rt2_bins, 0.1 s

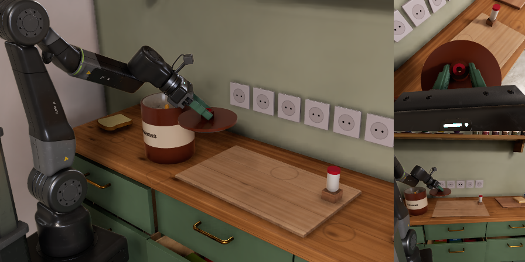R 436 -236 206, 41 -60 -69, -83 -56 0, 38. Camera -688 -934 718, 77 50 -40, 53 -85 -4

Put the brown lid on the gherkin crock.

0 130 143 137 128 129 129 191
